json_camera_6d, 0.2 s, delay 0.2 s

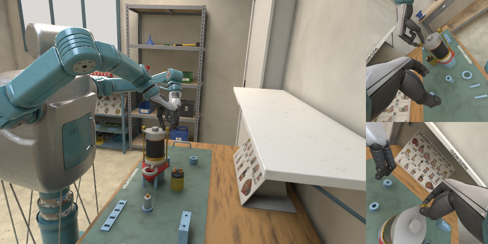R -60 22 905, -4 95 29, 99 8 -12, 2, tips 14 34 124, 16 57 125, 7 45 63. L -46 -6 1088, -5 95 30, -19 -30 93, 71, tips 16 -4 124, 24 -90 125, 7 -90 125. Base. Camera 1327, 4 -95 -30
{"right": {"position": [-0.060, 0.022, 0.905], "rotation": [0.136, -0.286, 0.948, 0.990, 0.080, -0.118], "gripper": 0.002, "thumb": [0.014, 0.034, 0.124], "index": [0.016, 0.057, 0.125], "middle": [0.007, 0.045, 0.063]}, "left": {"position": [-0.046, -0.006, 1.088], "rotation": [-0.980, 0.016, -0.198, -0.194, -0.303, 0.933], "gripper": 0.071, "thumb": [0.016, -0.004, 0.124], "index": [0.024, -0.090, 0.125], "middle": [0.007, -0.090, 0.125]}, "base": [0.000, 0.000, 0.000]}

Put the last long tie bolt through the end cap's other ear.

{"right": {"position": [-0.061, 0.023, 0.905], "rotation": [0.885, -0.098, 0.454, 0.463, 0.275, -0.843], "gripper": 0.000, "thumb": [0.017, 0.047, 0.119], "index": [0.018, 0.045, 0.120], "middle": [0.007, 0.045, 0.063]}, "left": {"position": [-0.046, -0.006, 1.088], "rotation": [-0.980, 0.016, -0.198, -0.194, -0.303, 0.933], "gripper": 0.071, "thumb": [0.015, -0.004, 0.124], "index": [0.023, -0.089, 0.125], "middle": [0.007, -0.091, 0.125]}, "base": [0.000, 0.000, 0.000]}
